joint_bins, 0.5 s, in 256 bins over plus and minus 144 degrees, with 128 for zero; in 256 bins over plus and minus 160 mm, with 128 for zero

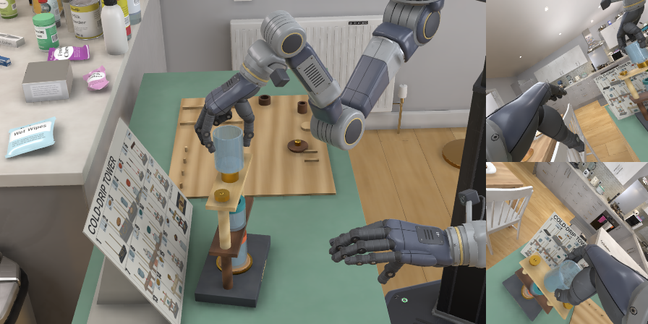R joints 15 60 2 84 -22 -110 19, 563 -407 337, 1 0 -100, 64 -77 1, 52, tips 16 12 124, 24 79 125, 6 79 125, -10 43 56, -22 41 51. L joints 5 63 -37 39 107 -46 -67, 712 -66 289, 26 -68 -69, -43 56 -71, 96, tips 15 12 123, 21 -106 124, 4 -106 125, -13 -107 122, -28 -104 102. Torso joints 621. Base. Camera 1501 203 1013, -72 -44 -54, -50 86 -3

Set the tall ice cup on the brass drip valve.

128 127 128 128 128 129 128 101 127 119 129 128 131 129 128 131 129 128 128 128 128 128 128 128 128 128 128 128 128 128 255 128 128 128 128 128 128 128 128 128 128 128 128 128 128 128 128 128 128 128
